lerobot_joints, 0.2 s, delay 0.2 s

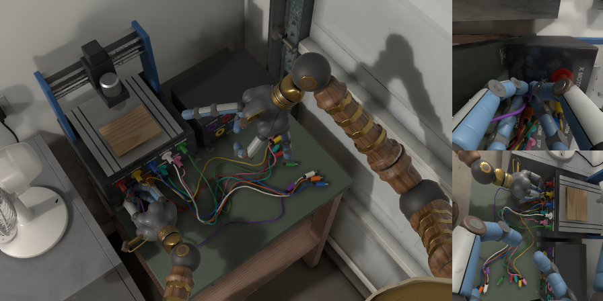R joints 48 47 -48 108 67 -102 73, 723 -225 1165, 27 50 -82, 80 -59 -9, 31, tips 0 -25 162, 146 0 158, 0 25 163, -146 0 158. L joints 18 31 -71 66 -52 -43 -43, 898 16 864, 97 1 -25, 17 71 69, 8, tips 0 13 178, 12 1 178, 0 -14 178, -15 0 179. Torso joints 452. Base. Camera 158 167 2301, 42 -27 -87, -58 -81 -3
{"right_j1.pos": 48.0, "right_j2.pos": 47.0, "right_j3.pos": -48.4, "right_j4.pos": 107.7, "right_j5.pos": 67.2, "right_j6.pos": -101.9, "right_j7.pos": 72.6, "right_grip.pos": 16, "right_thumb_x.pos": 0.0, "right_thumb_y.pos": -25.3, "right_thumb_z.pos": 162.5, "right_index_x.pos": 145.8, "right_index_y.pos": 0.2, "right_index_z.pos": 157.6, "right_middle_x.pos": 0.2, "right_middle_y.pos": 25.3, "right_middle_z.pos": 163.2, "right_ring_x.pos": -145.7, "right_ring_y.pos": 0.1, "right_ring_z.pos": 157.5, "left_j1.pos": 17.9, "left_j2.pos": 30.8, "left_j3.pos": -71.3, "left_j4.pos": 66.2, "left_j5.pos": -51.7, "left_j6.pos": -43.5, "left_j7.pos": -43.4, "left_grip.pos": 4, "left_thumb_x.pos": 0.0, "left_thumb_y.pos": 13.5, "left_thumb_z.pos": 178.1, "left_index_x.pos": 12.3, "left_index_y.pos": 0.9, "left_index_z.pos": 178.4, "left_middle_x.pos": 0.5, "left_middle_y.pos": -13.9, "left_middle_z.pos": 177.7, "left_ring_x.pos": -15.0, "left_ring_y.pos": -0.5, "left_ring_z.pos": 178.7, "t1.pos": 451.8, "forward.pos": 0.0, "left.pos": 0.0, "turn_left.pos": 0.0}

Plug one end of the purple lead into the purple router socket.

{"right_j1.pos": 48.0, "right_j2.pos": 47.1, "right_j3.pos": -48.4, "right_j4.pos": 107.5, "right_j5.pos": 67.2, "right_j6.pos": -101.8, "right_j7.pos": 72.5, "right_grip.pos": 16, "right_thumb_x.pos": 0.0, "right_thumb_y.pos": -24.9, "right_thumb_z.pos": 162.5, "right_index_x.pos": 146.1, "right_index_y.pos": 0.2, "right_index_z.pos": 157.3, "right_middle_x.pos": 0.2, "right_middle_y.pos": 25.4, "right_middle_z.pos": 163.1, "right_ring_x.pos": -146.1, "right_ring_y.pos": 0.1, "right_ring_z.pos": 157.2, "left_j1.pos": 17.1, "left_j2.pos": 31.7, "left_j3.pos": -70.9, "left_j4.pos": 64.9, "left_j5.pos": -51.4, "left_j6.pos": -43.0, "left_j7.pos": -42.9, "left_grip.pos": 0, "left_thumb_x.pos": 0.0, "left_thumb_y.pos": -6.7, "left_thumb_z.pos": 164.8, "left_index_x.pos": -18.8, "left_index_y.pos": 0.5, "left_index_z.pos": 156.4, "left_middle_x.pos": 0.0, "left_middle_y.pos": 15.9, "left_middle_z.pos": 156.9, "left_ring_x.pos": 15.8, "left_ring_y.pos": -0.1, "left_ring_z.pos": 156.7, "t1.pos": 451.9, "forward.pos": 0.2, "left.pos": -0.2, "turn_left.pos": 0.0}
